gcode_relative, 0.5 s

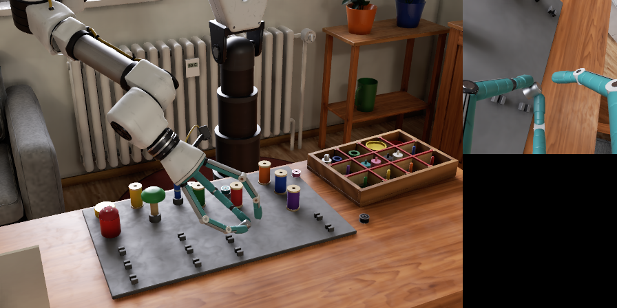R 616 -348 905, 44 55 -71, 90 -27 35, 24, tips 0 -16 200, 21 12 199, -13 7 198. Base. Camera 1405 -830 1534, -77 44 -46, 50 87 -1

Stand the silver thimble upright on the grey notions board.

G91 G1 X-12.8 Y44.6 Z-1.5 A8.3 B-6.2 C12.6 S9.0
